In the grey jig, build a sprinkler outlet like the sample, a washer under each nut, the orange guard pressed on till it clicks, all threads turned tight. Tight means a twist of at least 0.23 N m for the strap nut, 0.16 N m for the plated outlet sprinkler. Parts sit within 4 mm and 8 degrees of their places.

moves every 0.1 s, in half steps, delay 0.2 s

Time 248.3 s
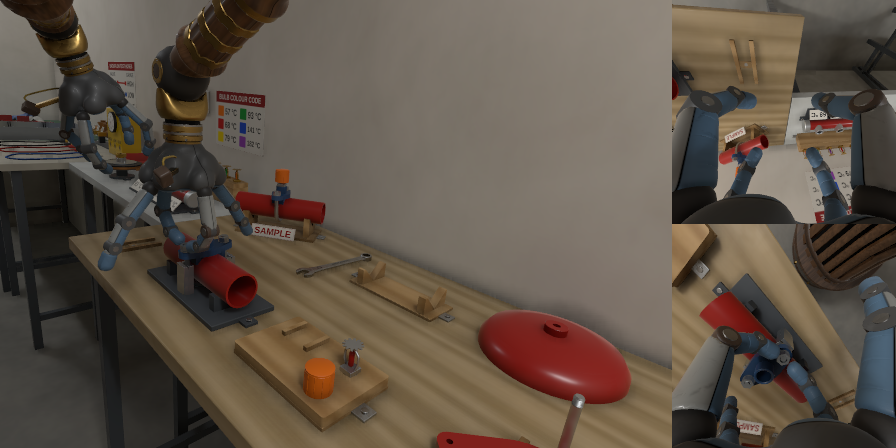C517 R444565413501600500417501555022t500479664i632500668m500520662r365500667e501441345 L384538480518591538402519501110t500565679i564500679m500435679r435500678e414463360

R500498500500454500500r496500497
R499498498500484500500i503500497r498500498
hold
hold
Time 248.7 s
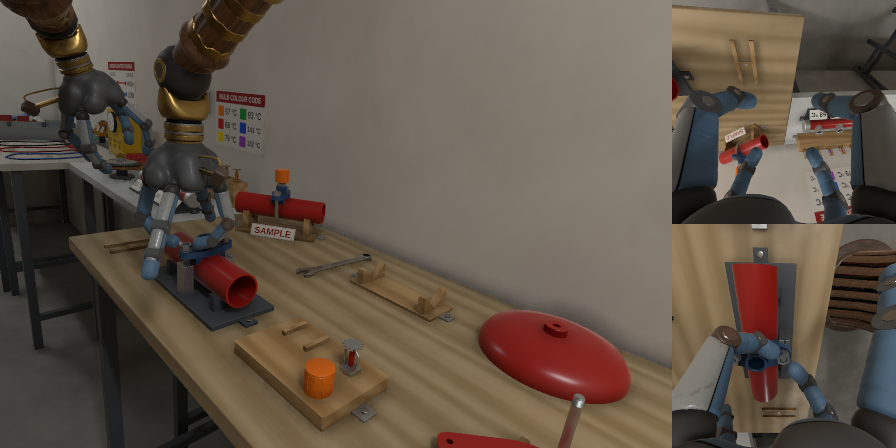C517 R445565413500600500400500498022t500479663i644500659m500521663r355500658e501432352 L383538480518591538402519501110t500565679i564500679m500435679r435500678e414463360

R498500497500500500500t500501500m500498500
Rt500505500m500495500
Rm500495500
Rt500505500m500495500
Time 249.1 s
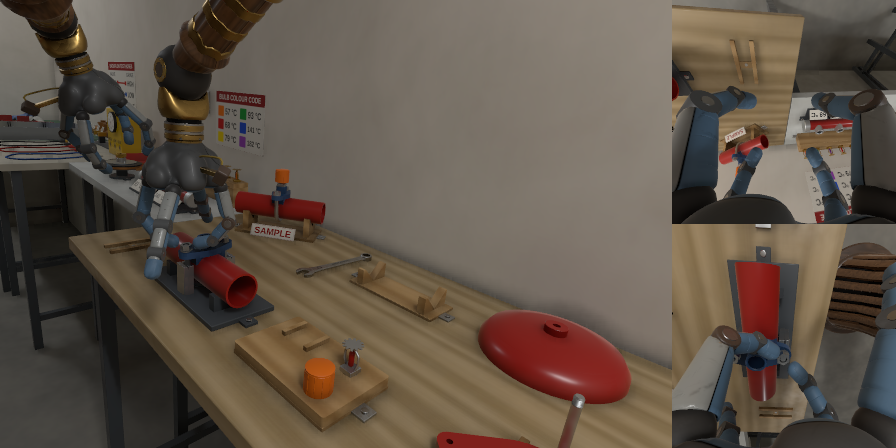C517 R444565413500600500400500496022t500479663i646500657m500521663r358500661e501432352 L383538480518591538402519501110t500565679i564500679m500435679r435500678e414463360

Rt500501500m500498499
R499500498500508500500t500502498i498500503m500495496r498500498
R499500498500546500500i496500504r500500499e499518486
R497500500500584500500t500504498i494500505m500495497r501500500
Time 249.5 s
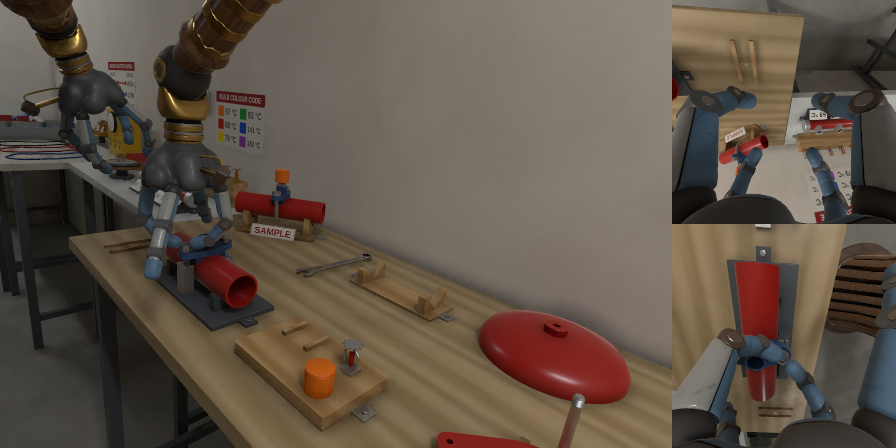C517 R444565413500600499400500496013t500484663i646500657m500516664r359500662e501432352 L383538480518591538402519501110t500565679i564500679m500435679r435500678e414463360

R497500500502600499500i492500506
R499500498502602499500i492500506m499495498r499500499e494550459
R497500500500604500500t500504498i493500505m499494497r498500499
R498502501500606500500t500504497i493500505m499493496r498500499
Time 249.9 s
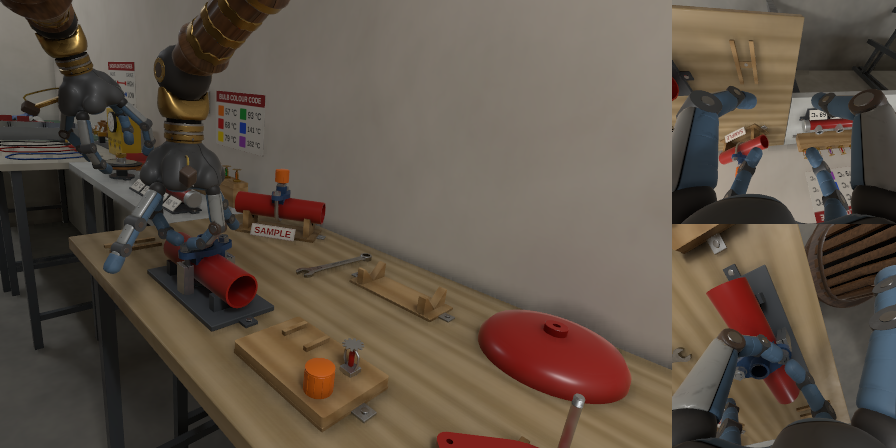C517 R444565413500600500413500549011t500485662i639500663m501515662r365500666e501440346 L383538480518591538402519501110t500565679i564500679m500435679r435500678e414463360

R498502501500606497500t500505496i492500505m499492496r499500499e480556457
R498502501500604497500t500506495i492500505m499492495r502500501
R500502500500570500500t500507495i493500504m499491495r502500501e483534475
R499502498500526500500t500508494i493500504m499491494r501500500
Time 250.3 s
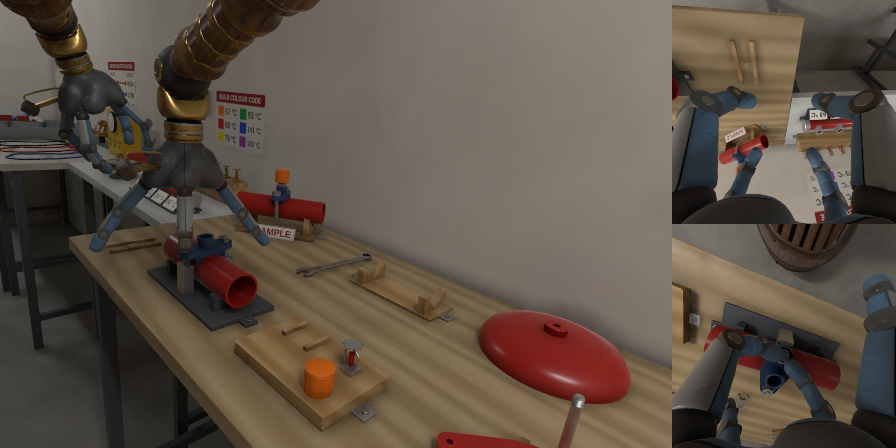C517 R444565414500600499476501597010t500485663i631500669m500515662r365500667e498451336 L383538480518591538402519501110t500565679i564500679m500435679r435500678e414463360

Ri494500503m499490494r499500499
Ri494500503r498500498
R499498498500500500500
Rt500509493i496500502r496500498
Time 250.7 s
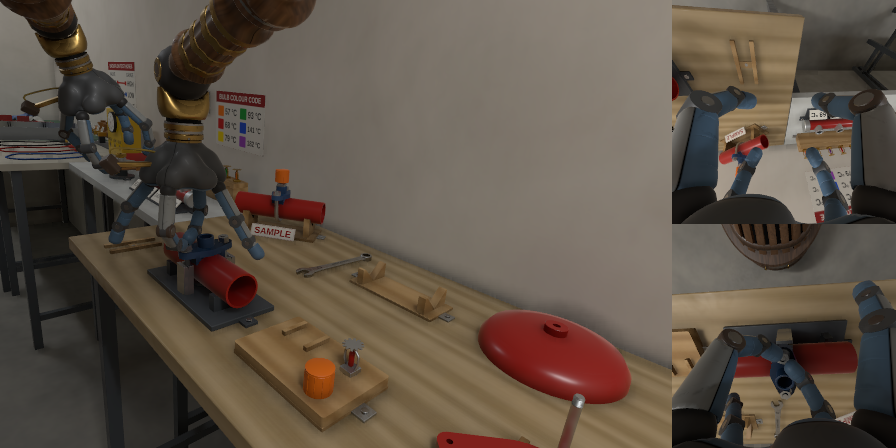C517 R444565414500600499508501600010t500484663i622500674m500514662r373500673e495456333 L383538480518591538402519501110t500565679i564500679m500435679r435500678e414463360

R499500498
hold
R499498498500500500500
Ri499500501r501500500
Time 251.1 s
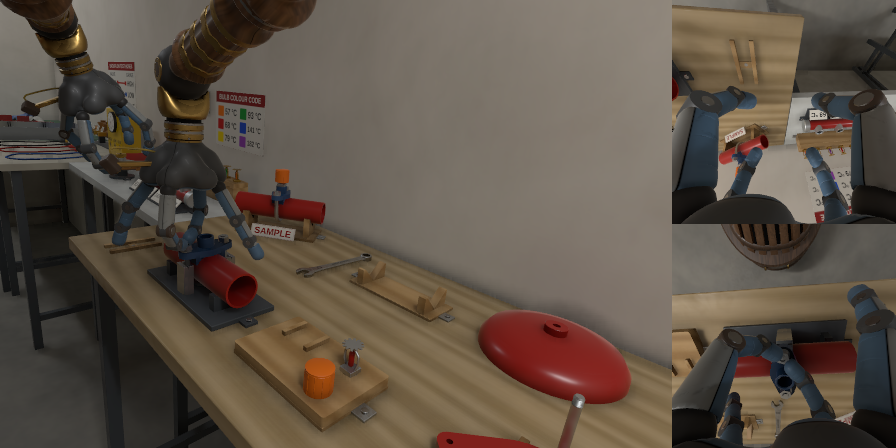C517 R444565414500600499509501600010t500484663i617500676m500514662r372500672e496456332 L383538480518591538402519501110t500565679i564500679m500435679r435500678e414463360

hold
Rm499491494r503500502
Ri499500500r505500503
R499500498t500505496m500495497r503500502
Rt500501500i501500500m500499500r499500499
R499502498502478499500t500499500m500501500r497500498
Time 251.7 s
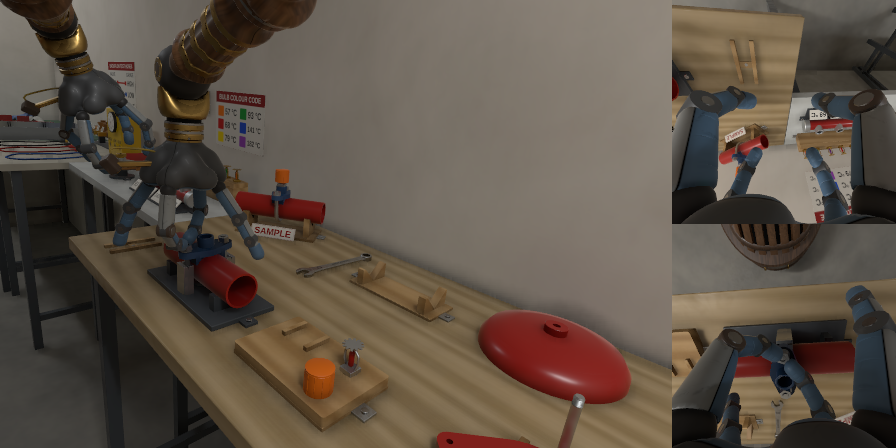C517 R444565414500600499509501600010t500484663i616500677m500514662r374500673e496456332 L383538480518591538402519501110t500565679i564500679m500435679r435500678e414463360

R498502497502434499500t500498500m500502500
R499502496500402500500t500497500m500503500e519448545
R500500497498394501500t500497500m500503500
R500498497498394501500t500496500i510500494m500505500r493500495e514444548
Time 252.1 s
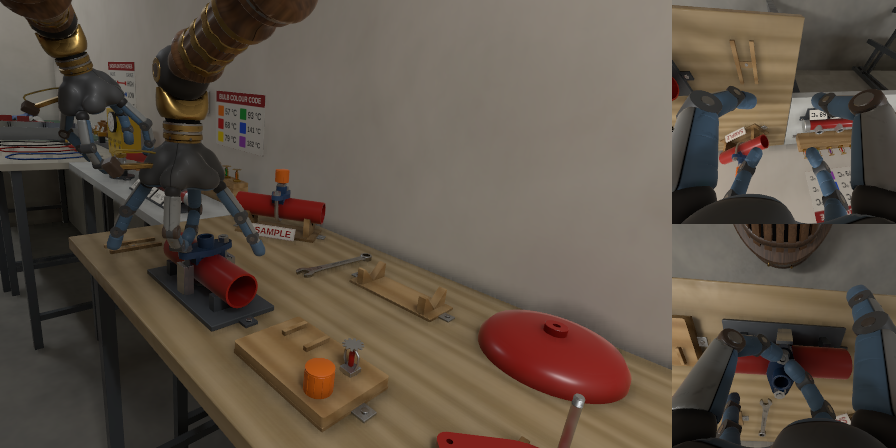C517 R444565414501600500485500599012t500483663i617500677m500515662r373500672e497453335 L383538480518591538402519501110t500565679i564500679m500435679r435500678e414463360

R498498497498394501500i519500488m500505501r487500491
R499498498500396500500i520500487m500503501r486500490e505448546
R500498497500398500500i516500489r489500491
R502498499500414500500i511500491r493500494
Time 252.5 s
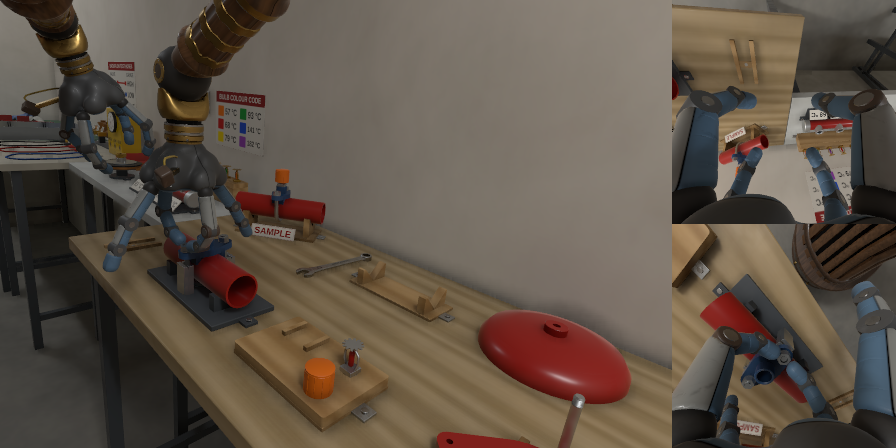C517 R444565413500600500417500556022t500479663i626500672m500520662r367500668e500440345 L384538480518591538402519501110t500565679i564500679m500435679r435500678e414463360

R500498500500454500500i508500494
R499498498498486501500
Ri502500498r499500499
R499498498500500500500
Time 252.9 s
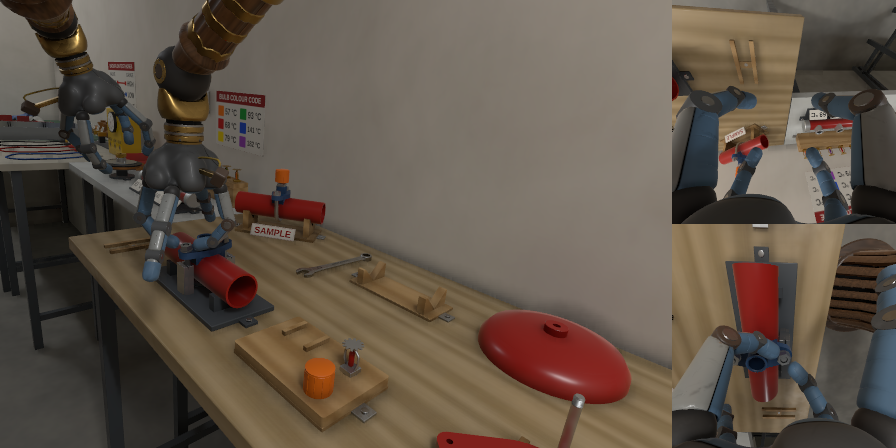C517 R445565413500600500400500498023t500478663i644500659m500521663r355500659e501432352 L383538480518591538402519501110t500565679i564500679m500435679r435500678e414463360

Ri502500498
hold
Rt500505500i504500496m500495500
R498498497
R499498496500498500500t500506499m500494499
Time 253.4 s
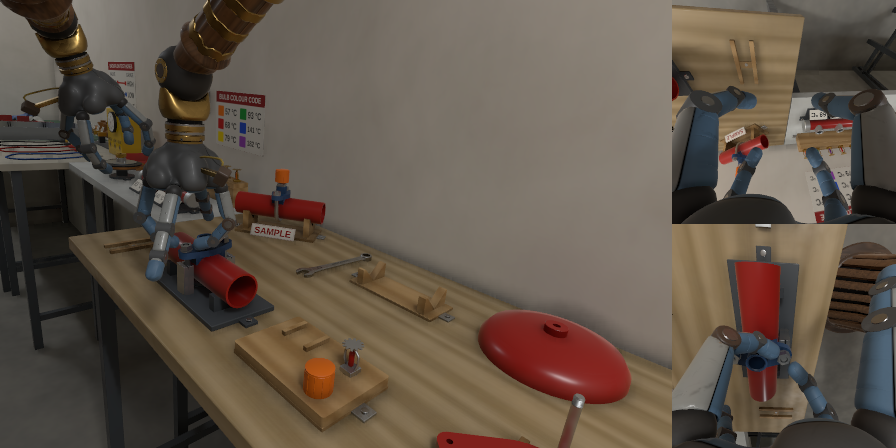C517 R445565413500600500400500497023t500478663i643500660m500521663r355500658e501432352 L383538480518591538402519501110t500565679i564500679m500435679r435500678e414463360

R499498496500500500500t500502499m500498499
Rt500503497i503500498m500494496r503500502
R499500498i501500499r507500505
R497500500500516500500t500503498i499500501m500494496r507500506e497504500
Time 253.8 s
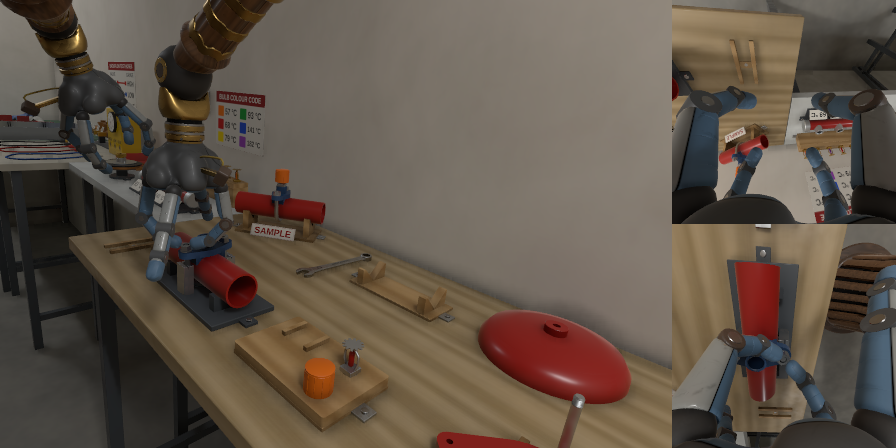C517 R445565413500600499400500497013t500484663i641500662m500517663r354500658e501432352 L383538480518591538402519501110t500565679i564500679m500435679r435500678e414463360

R497500500502558499500t500504498i495500504m500493496r505500504
R497500500502590499500i493500506m500493495r507500505e499542466
R497500500500602500500t500505497m498492495r508500506
R497500500500604500500t500506496i495500504m498491494r508500505e491552459
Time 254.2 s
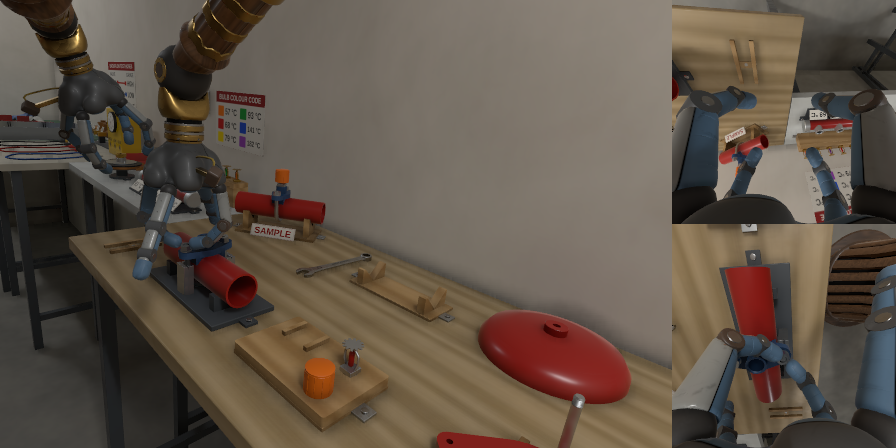C517 R444565413500600500401500517013t500484662i641500662m501517663r361500664e501435350 L383538480518591538402519501110t500565679i564500679m500435679r435500678e414463360

R498500501499604498500m498490494r508500505
R498500501499606498500t500507495m498490493r508500505e484554459
R500502500502608499500t500508494i498500502m498489493r507500504
R500502500502596499500i497500502m498489492r508500504e480550460
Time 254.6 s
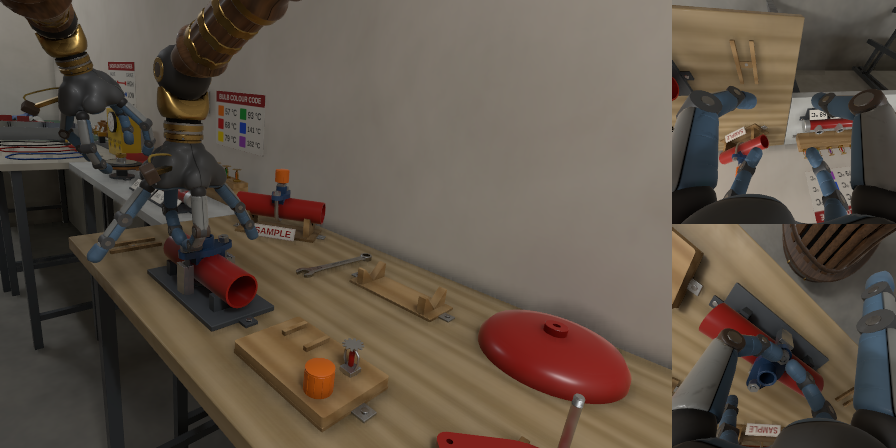C517 R444565413500600499444501583013t500484663i634500668m501516662r371500670e499446341 L384538480518591538402519501110t500565679i564500679m500435679r435500678e414463360

R500500500502556499500r507500503
Ri496500502m498489493r505500503
hold
Rt500509493i496500503r502500501
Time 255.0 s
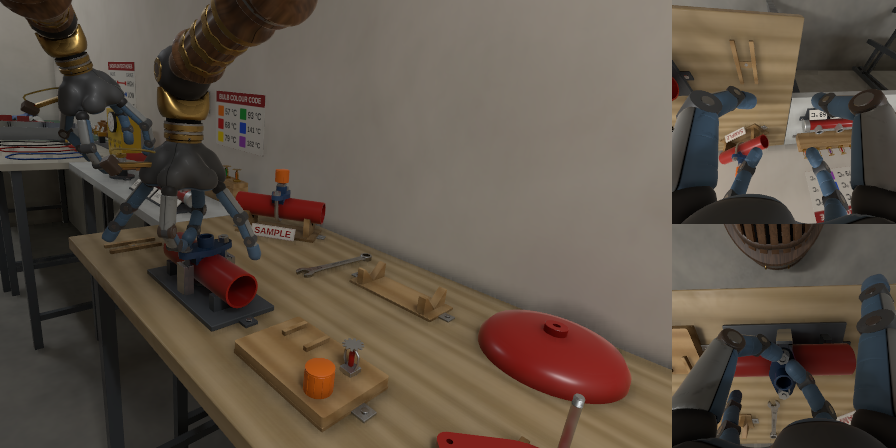C517 R444565414500600500507500600013t500484663i631500670m501516662r380500675e496456332 L383538480518591538402519501110t500565679i564500679m500435679r435500678e414463360

R499500498499500498500t500506495i497500502m498492495
Rt500502499i499500500m500498499r499500500
R500500497500490500500t500499500i501500499m500501500r498500499
R500500497500450500500t500498500i500500499m500502500
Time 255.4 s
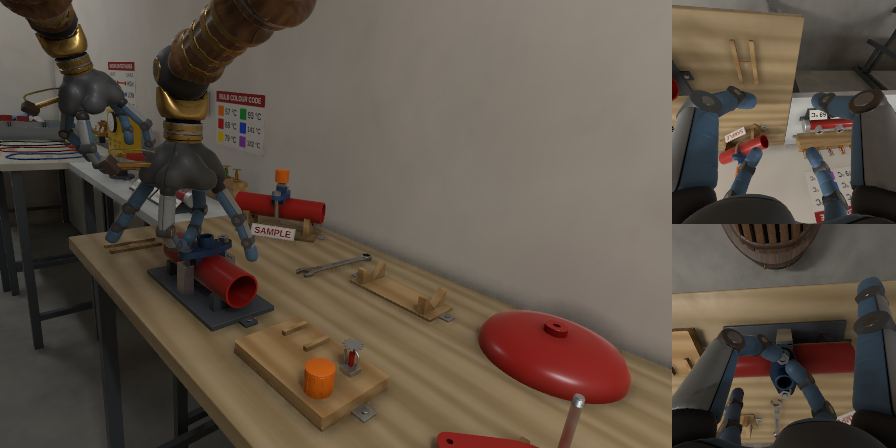C517 R444565414500600500508500600013t500484663i628500672m501516662r384500677e496456332 L383538480518591538402519501110t500565679i564500679m500435679r435500678e414463360

R500500497500410500500t500497500i500500499m500502500e519452541
R499500498498394501500t500497500m500503500
R499498498498392501500t500497500i515500490m500503500r487500493e514444548
R498498497498394501500i525500483m499503500r481500489
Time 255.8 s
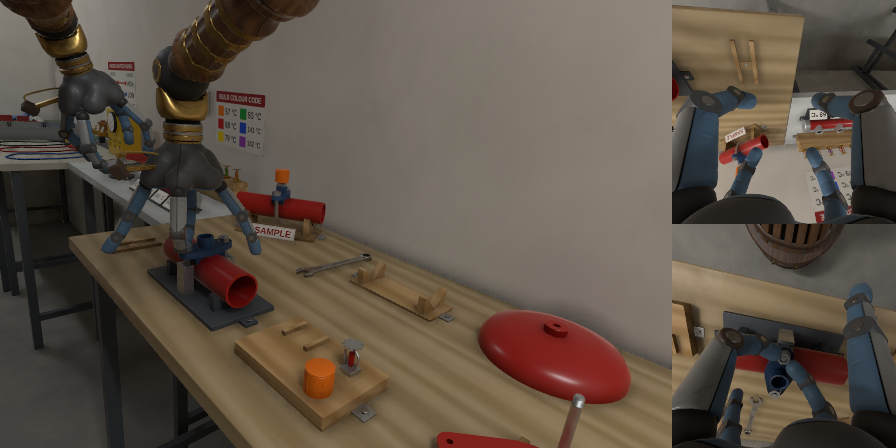C517 R444565413501600500471500596016t500482663i619500677m501517662r382500676e498450337 L384538480518591538402519501110t500565679i564500679m500435679r435500678e414463360

R498496497498396501500i521500486r481500488e507448545
R499498498501398502500t500500499i514500490r485500489
R500498500501406502500r490500492e500454540
R500498497498440501500i505500496
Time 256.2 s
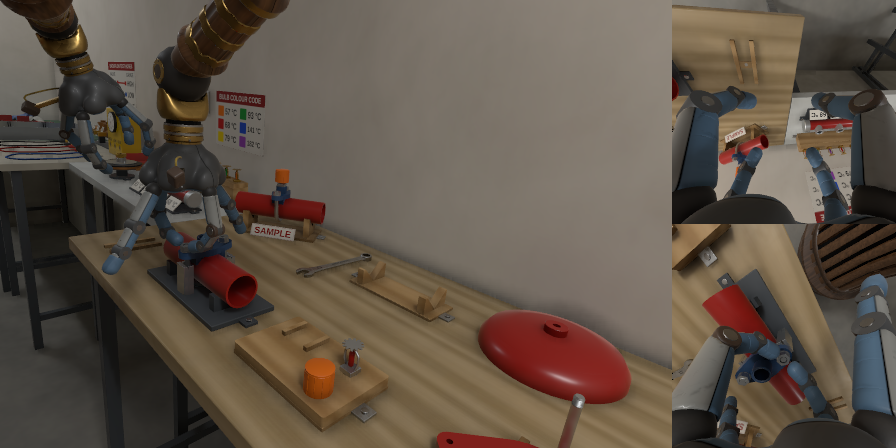C517 R444565413501600499410501543022t500479664i634500668m500521662r365500666e501438347 L383538480518591538402519501110t500565679i564500679m500435679r435500678e414463360

R499498498497478500500i505500496r497500497
R499500498500496500500i505500495
Ri505500496
R498498497i505500496
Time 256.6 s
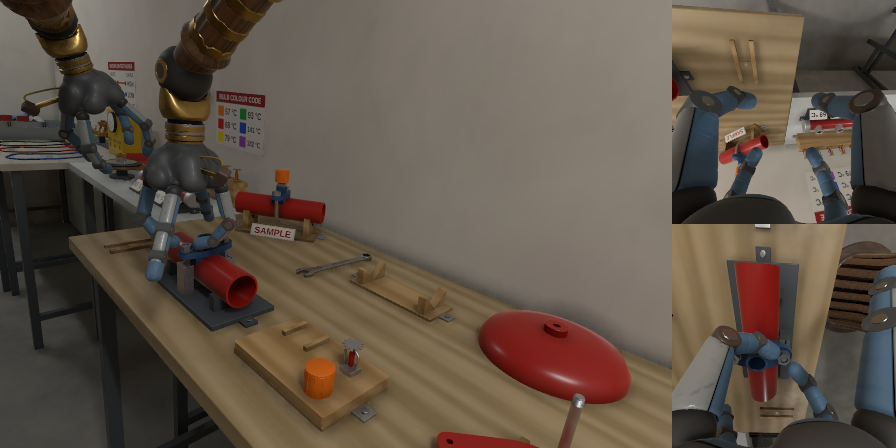C517 R445565413500600499400500497022t500479663i641500662m500521662r355500659e500431353 L383538480518591538402519501110t500565679i564500679m500435679r435500678e414463360

hold
Rt500502500i502500498m500498500
Rt500505500m500496500
R498498497500498500500
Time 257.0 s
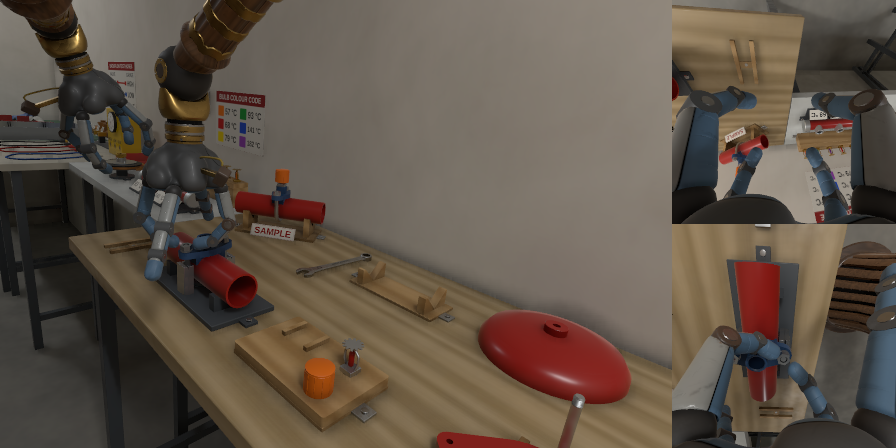C517 R445565413500600500400500497022t500479663i645500658m500521662r354500658e501432353 L383538480518591538402519501110t500565679i564500679m500435679r435500678e414463360

Rt500505500m500496500
Rt500501500m500499500
R499500498500502500500t500502499i499500501m500497498r502500502
R499500498500510500500t500502498i495500504m500496497r505500504
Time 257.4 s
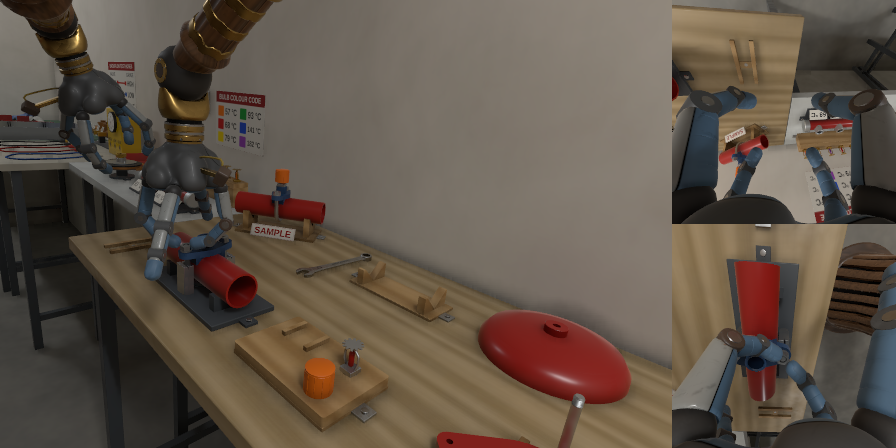C517 R444565413500600500400500496013t500484663i646500658m500517662r354500658e501431353 L383538480518591538402519501110t500565679i564500679m500435679r435500678e414463360

R499500498499544498500t500503498i493500505m500496497r506500505
R497498500499582498500i493500506m500495497r507500506e499538468
R497498500502600499500i493500505r506500505
R497500500502602499500t500503498i492500505m499494497r508500506e496550458
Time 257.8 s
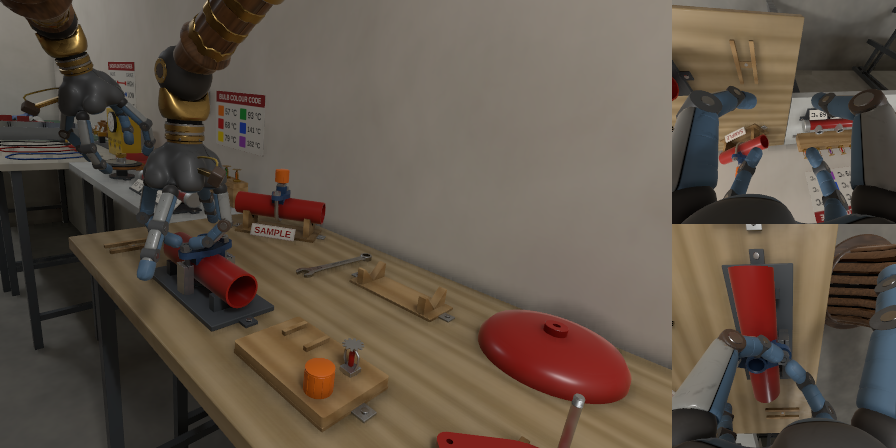C517 R444565413500600499401500512011t500486662i641500662m501516662r359500661e501434351 L383538480518591538402519501110t500565679i564500679m500435679r435500678e414463360

R497500500502604499500t500504497i493500505m499493496r507500505
R498500501502606499500i493500505m499493495r507500505e486554458
R498500501500608500500t500506496i493500504m499492495r506500504
R498500501500604500500i493500504m499491494r506500503e477552460
